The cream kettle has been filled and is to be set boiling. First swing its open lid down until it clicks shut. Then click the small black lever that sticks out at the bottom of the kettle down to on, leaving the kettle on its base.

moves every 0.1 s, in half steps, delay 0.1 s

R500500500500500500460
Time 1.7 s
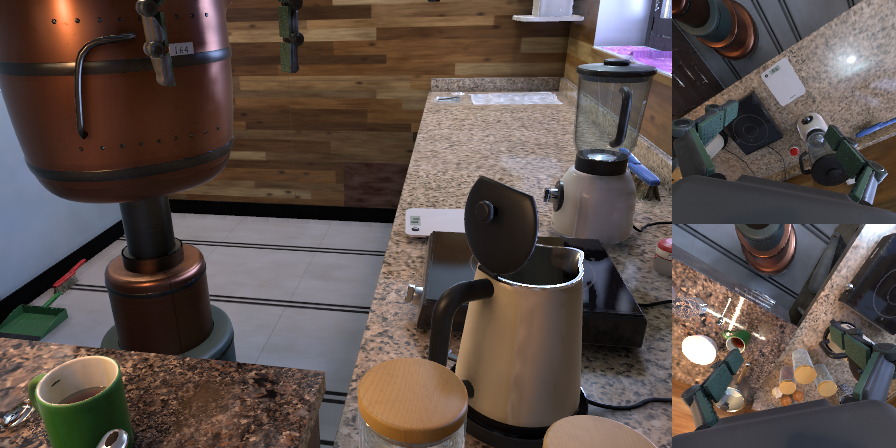C523 R470516406500600500584500555138e386456383 L565498544500600500584500555138e515442471

R516504497495498494460
R541512490487492487460
R568520486478488479460
R587524481471484474460
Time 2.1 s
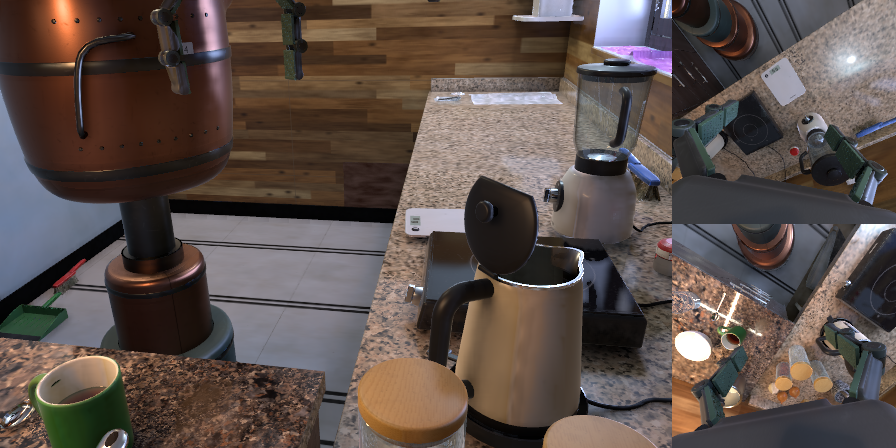C523 R474517405504600496582499557123e387457384 L565498544500600500584500555138e515442471

R597526480470482470460
R599528476469482468460
R599530476469482468460 L497498500
R598532475469482468460 L497498500
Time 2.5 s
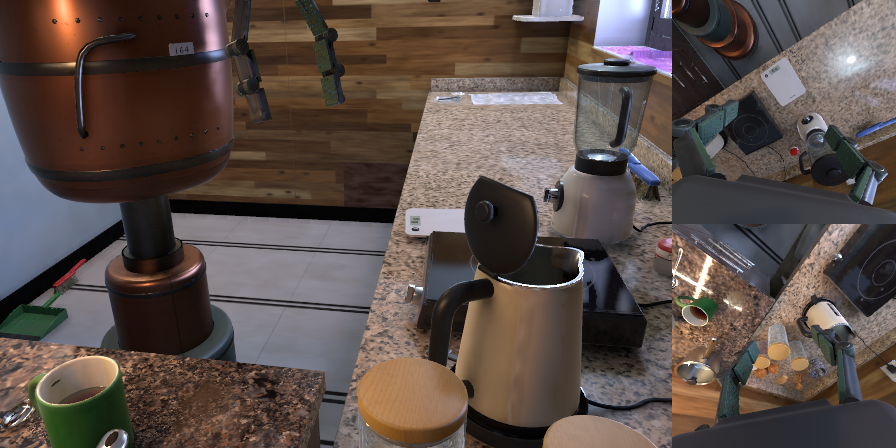C523 R490522401522596480576497565087e393457386 L565499544500600500584500555138e515442471

R599532476468482467460
R599532476468482467460
R598532477468482467460
R598532477468482470460
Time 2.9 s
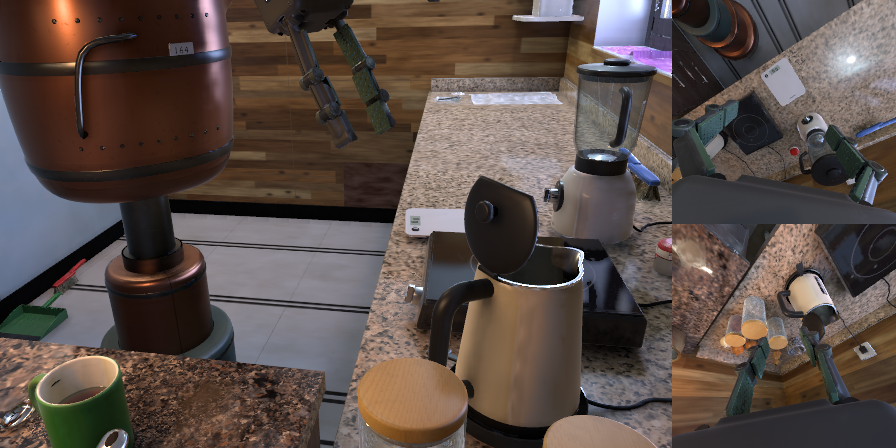C523 R510528396543583465567497575046e400461389 L565498544500600500584500555138e515442471

R590530478470484470460
R579526483474486475463
R554518487482490481500
R528510493
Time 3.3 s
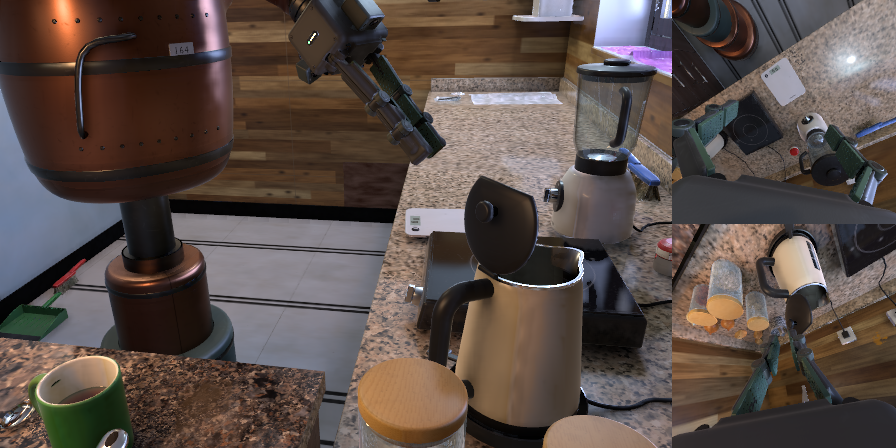C523 R524533392558569457560500580010e406466392 L565498544500600500584500555138e515442471

hold
hold
hold
R502504499
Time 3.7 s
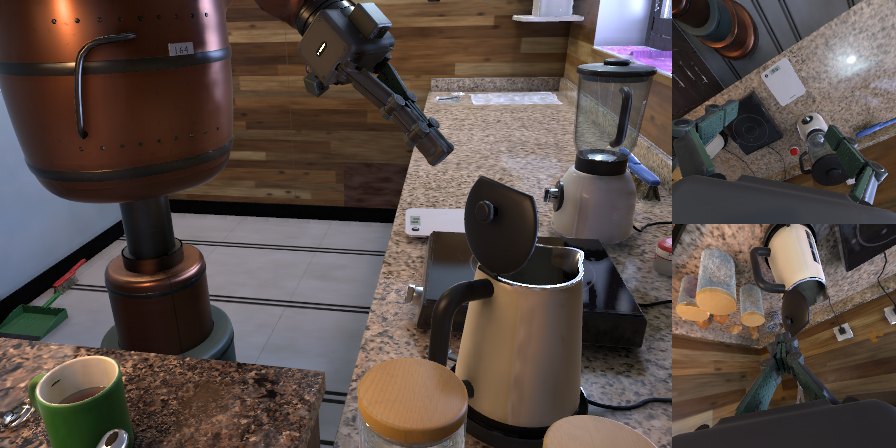C523 R525534392560567456559500581000e407467392 L565498544500600500584500555138e515442471

R511522504
R522544511
R536560519
R550562526
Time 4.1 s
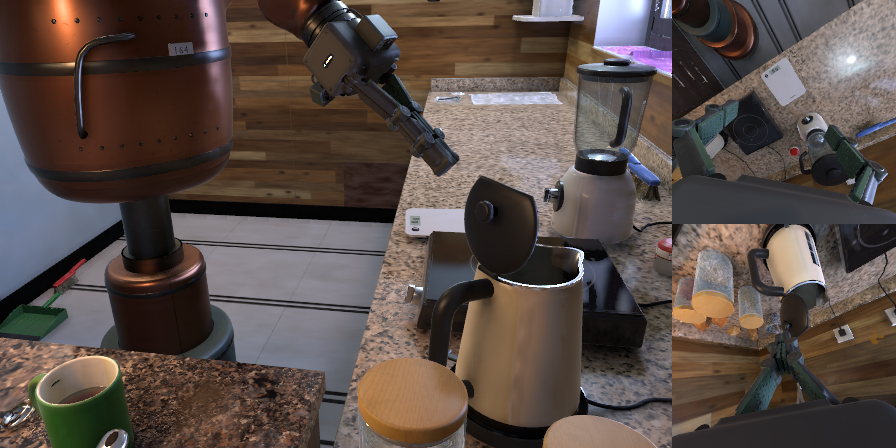C523 R528538393560567456559500581000e408469393 L565498544500600500584500555138e515442471

R562550529
R569536534
R571530533
R568534533
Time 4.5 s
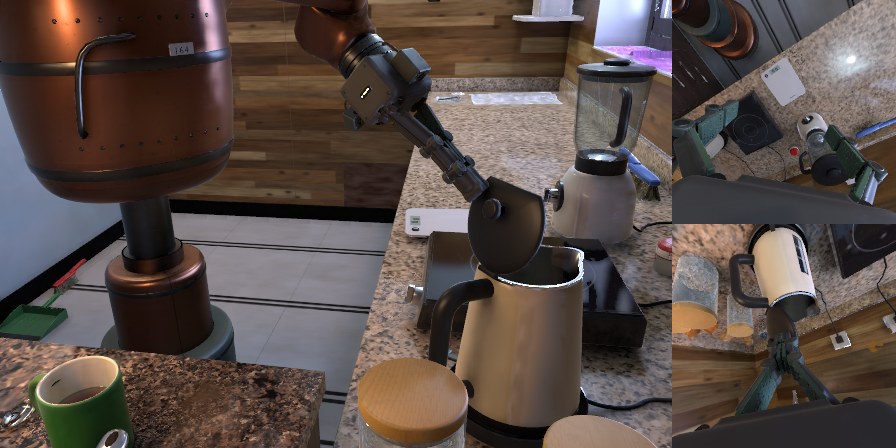C523 R539547398559568456559500581000e418476401 L565498544500600500584500555138e515442471

R562542529
R554550525
R541556518
R524560511
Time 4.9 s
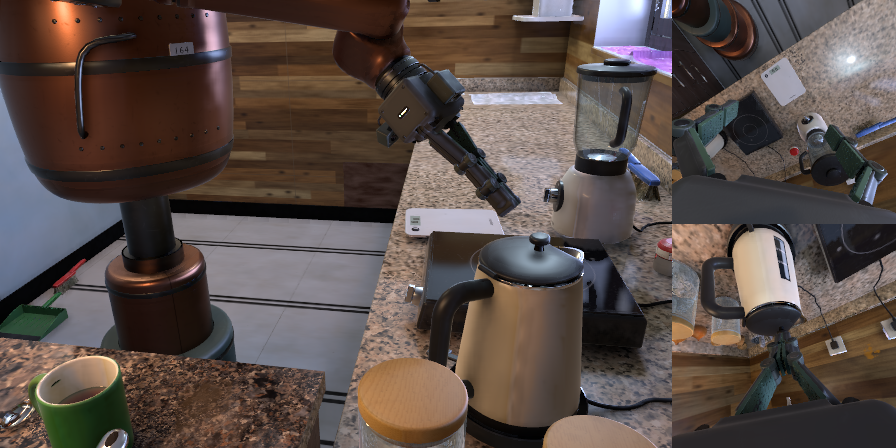C523 R551556403559568456559500581000e430485415 L565498544500600500584500555138e515442471

R509554505
R501550502
R500542500
R499540498
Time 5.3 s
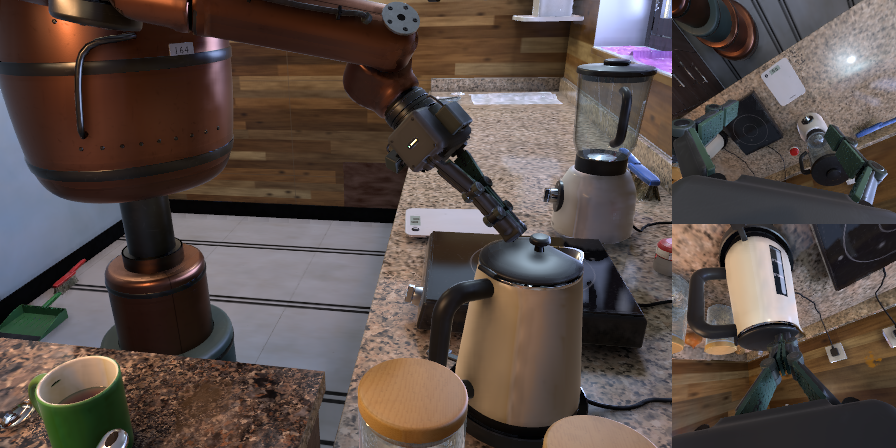C523 R552564404560567456559500581000e432489419 L565498544500600500584500555138e515442471

R499536498500500500500
hold
R499536498
hold
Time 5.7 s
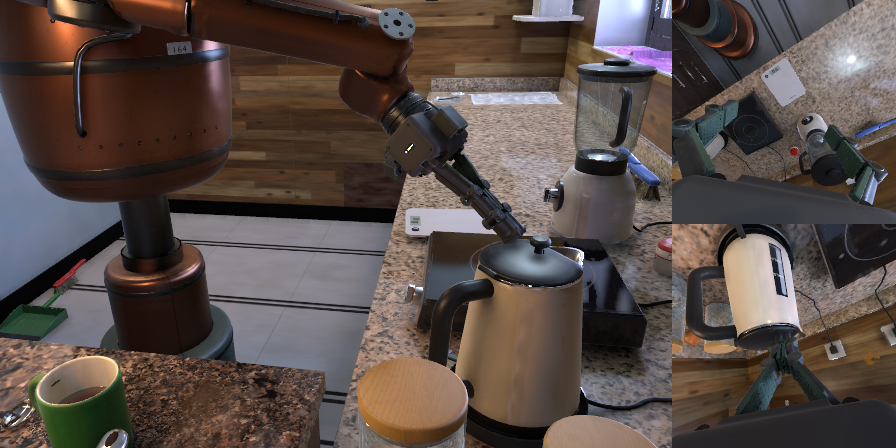C523 R552564404561565455559500581000e432490419 L564498545500600500584500555138e515442471

hold
R499504498
R494474499
R469454510505500506500e475464456
R435440522504500505500
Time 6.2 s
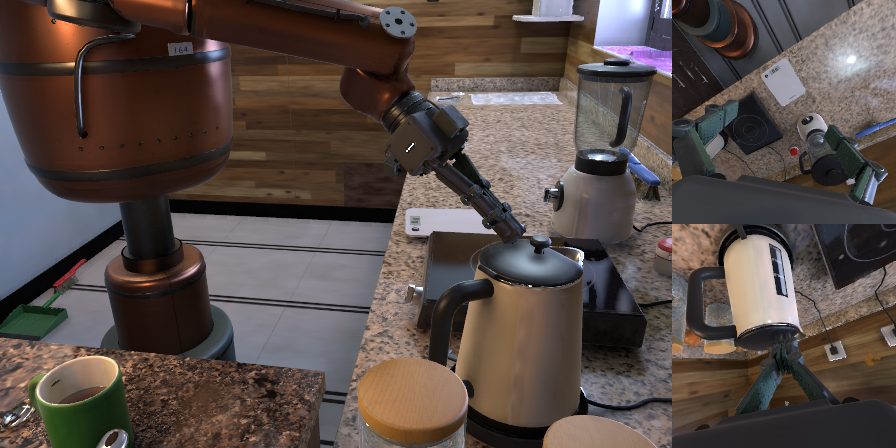C523 R552564404560566456559500581000e431489418 L565499544500600500584500555138e515442471

R398462536505500506500
R385496539506500508500
R402550531506500511500
R432592521507500512500
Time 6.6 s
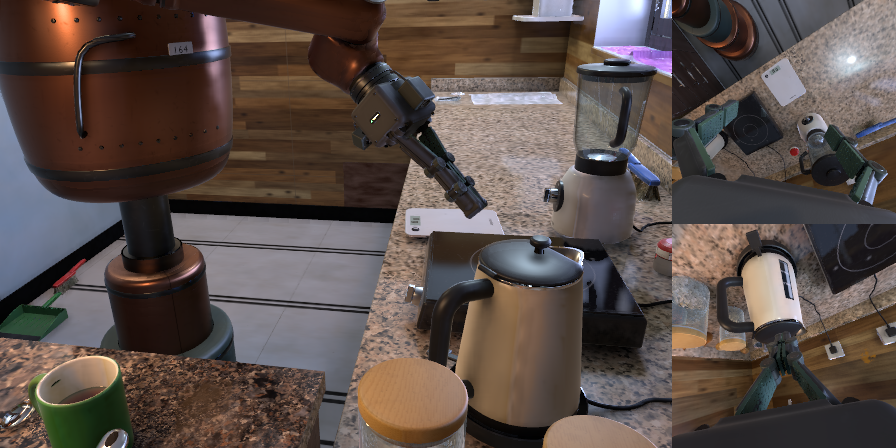C523 R538557409559569458559500581000e423481406 L564498545500600500584500555138e515442471

R466624509507500512500
R488634502506500511500
R500632497506500508500
R505626496505500506500
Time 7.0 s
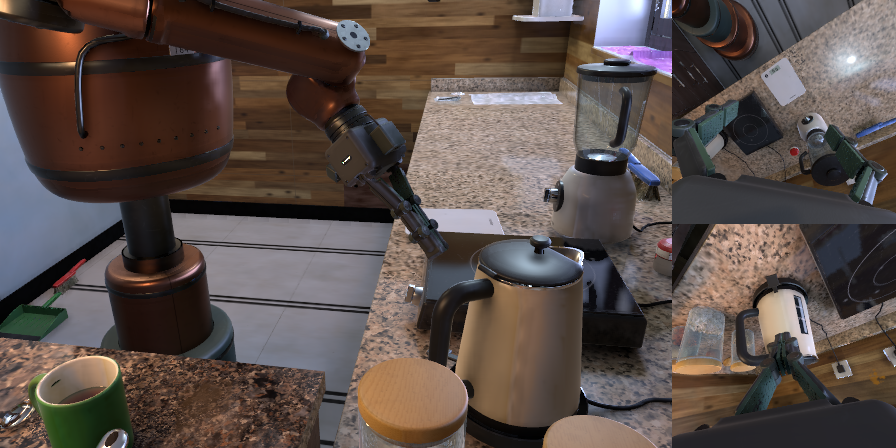C523 R530575411554574461559500581000e421490406 L565498544500600500584500555138e515442471

R505608496e505574535
R502586496
R500552497
hold
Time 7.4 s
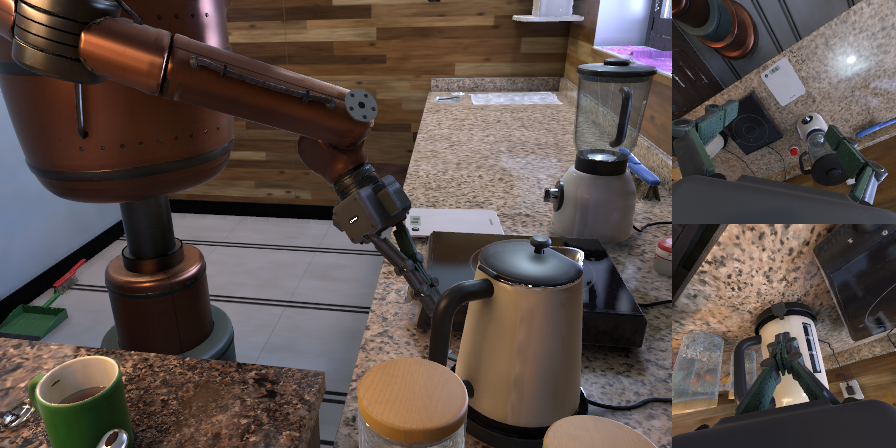C523 R531595411552577462559500581000e423503412 L565499544500600500584500555138e515442471

hold
hold
R504522499
R507544497
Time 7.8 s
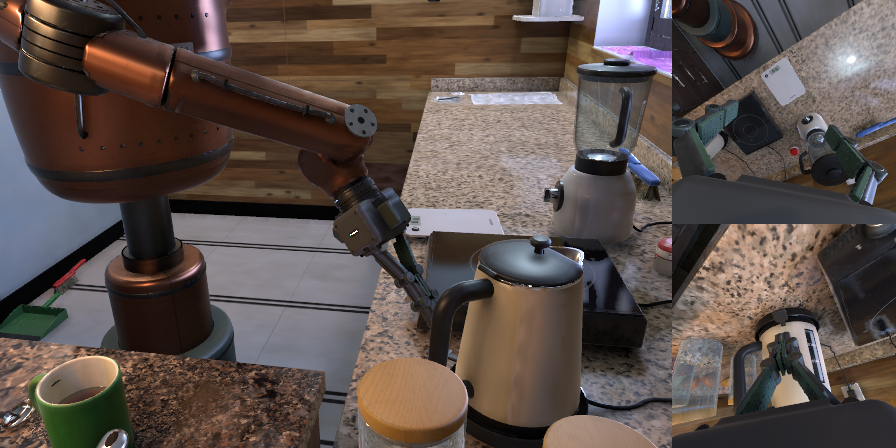C523 R531599410552577462559500581000e423505414 L565498544500600500584500555138e515442471

R506558498
R503552497
R502544499
R499536498
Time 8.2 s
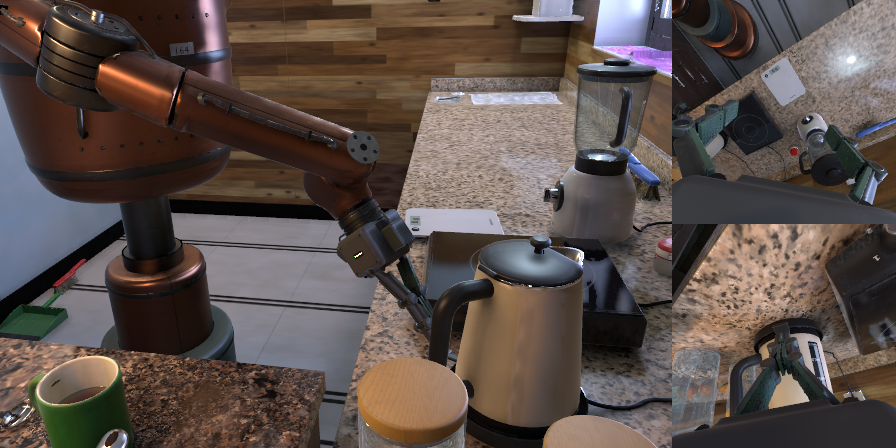C523 R532607410552577462559500581000e425510418 L565498544500600500584500555138e515442471

R500522500
hold
R500504500
hold
hold
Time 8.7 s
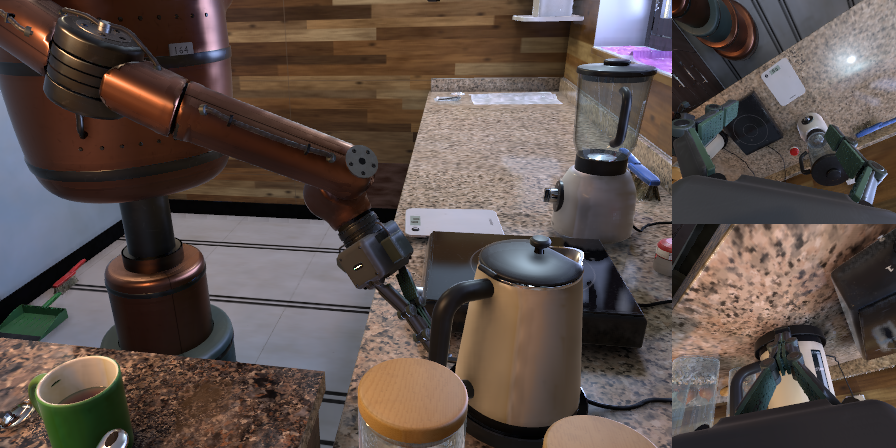C523 R532611410552577462559500581000e425513421 L565498544500600500584500555138e515442471

R500472500
R497440503500500500540
R492402506500500500540
R480388514500500500540
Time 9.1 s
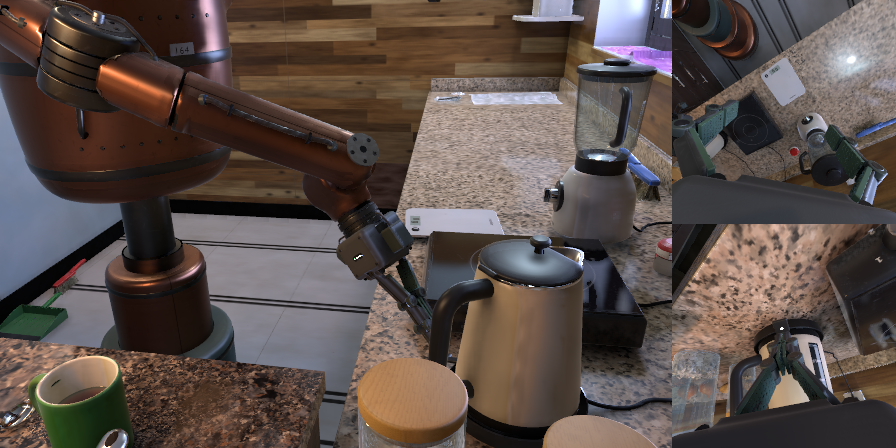C523 R532603410552576462559500581005e424508416 L565499544500600500584500555138e515442471

R468378524500500500540e475420435
R456376531500500500540
R449376536501500502540
R448378537501500502540
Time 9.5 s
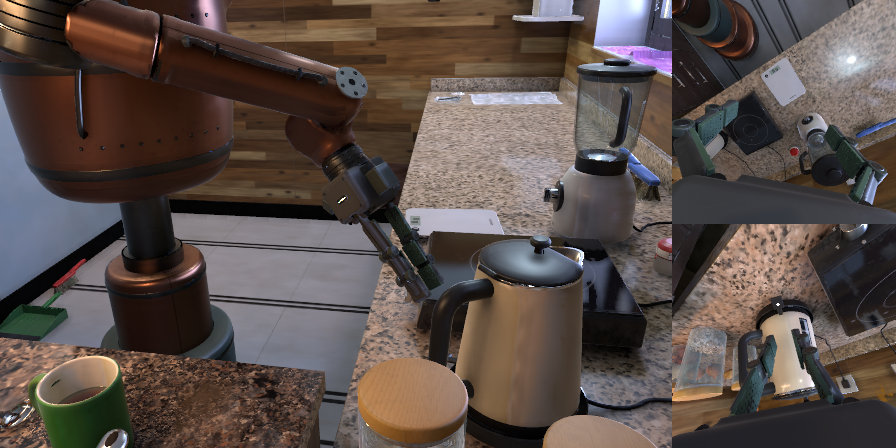C523 R525582415553576462558500581039e420493405 L565498544500600500584500555138e515442471

R454394532500502503540
R463416527498502501540
R477450516498502501540
R491478508500500500540
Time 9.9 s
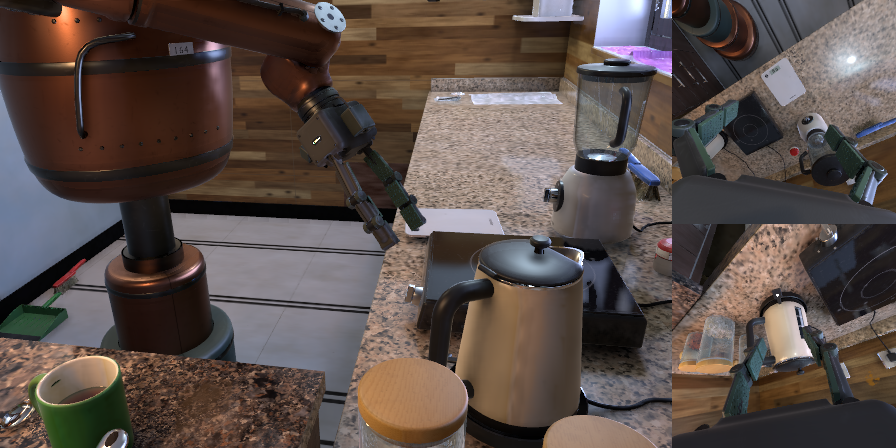C523 R519567420552576462559500581070e417484401 L565498544500600500584500555138e515442471

R497494500501500502540
R500498500501500502540
R498498501500500500540
R498500501500500500537
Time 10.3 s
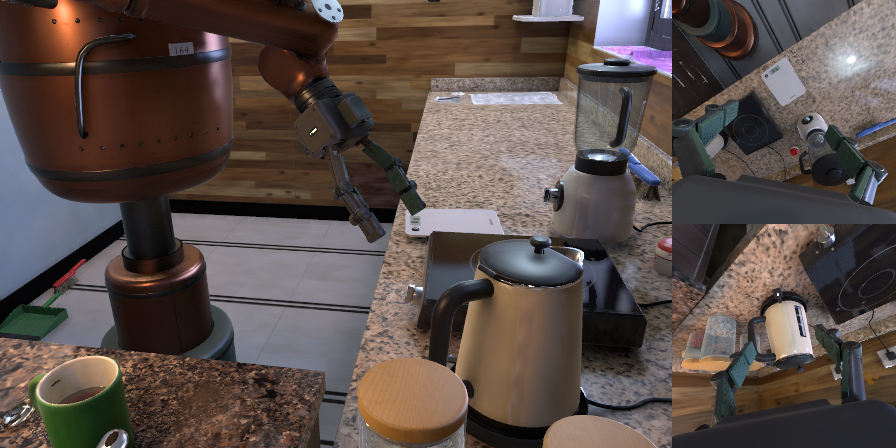C523 R518565420552577462559500581106e417482400 L565498544500600500584500555138e515442471

R498500501
hold
hold
hold
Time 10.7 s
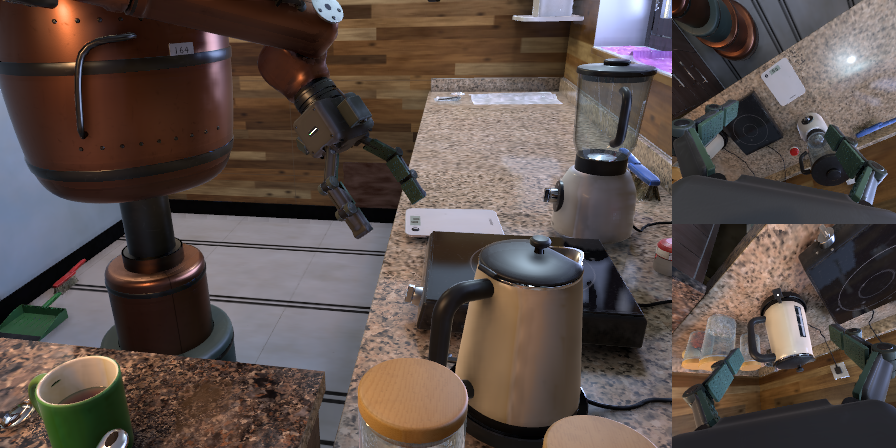C523 R518565420552577462559500581138e417482400 L565498544500600500584500555138e515442471

hold
hold
hold
hold
